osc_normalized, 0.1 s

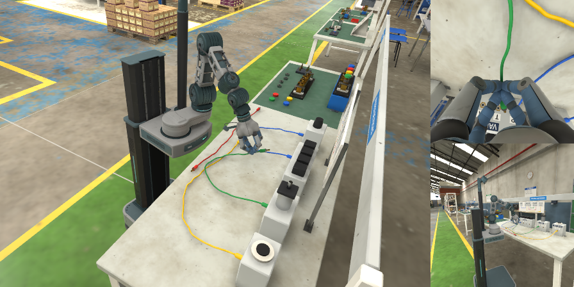R 463 107 88, 41 10 -91, 25 94 22, 0, tips 0 -12 157, 11 0 157, 0 6 149, -9 0 150. Base. Camera 919 -820 866, -47 65 -60, 77 64 8

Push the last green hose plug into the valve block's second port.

[0.065, -0.093, -0.015, -0.014, 0.093, -0.132, 1.00, 0.000, 0.000, 0.000, 0.000, 0.000, 0.000, 0.000, 0.000, 0.000, 0.000, 0.000, 0.000, 0.000, 0.000, 0.000]
